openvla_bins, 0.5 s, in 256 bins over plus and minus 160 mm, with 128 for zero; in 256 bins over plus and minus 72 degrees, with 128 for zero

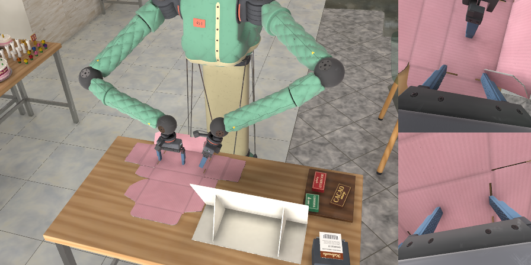R -131 131 2040, 6 79 60, -95 -15 29, 110. L 24 123 1980, -31 70 64, 30 -57 77, 80. Base. Camera 1346, -6 -79 -61

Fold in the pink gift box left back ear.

128 128 128 128 128 128 255 142 145 99 139 84 67 185 128 128 128
